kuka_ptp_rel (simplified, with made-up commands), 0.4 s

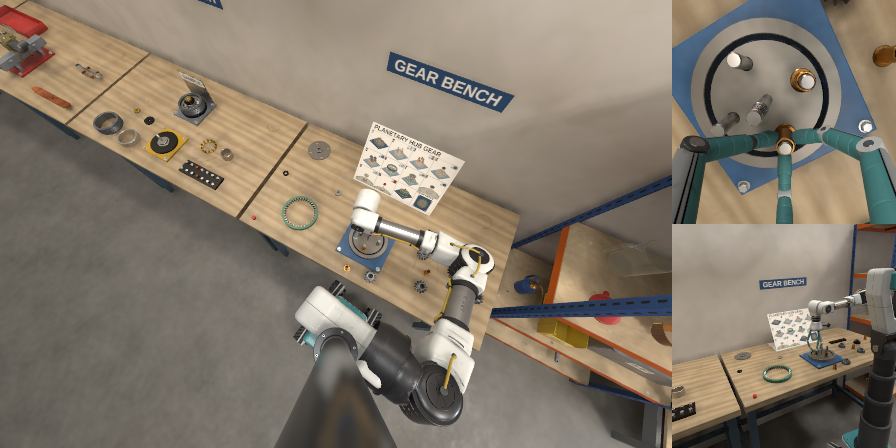R joints 71 3 -97 108 70 -89 -24, 381 172 71, 0 -1 -100, -64 77 0, 15, tips 0 -13 199, 13 8 199, -11 7 199. Torso joints 474. Base. Camera 23 31 1123, 29 22 -93, 60 -80 0

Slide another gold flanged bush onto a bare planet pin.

PTP_REL {A1 -0.46, A2 0.03, A3 -0.53, A4 -0.45, A5 -0.60, A6 0.51, A7 -0.25}
GRIP(0.7)
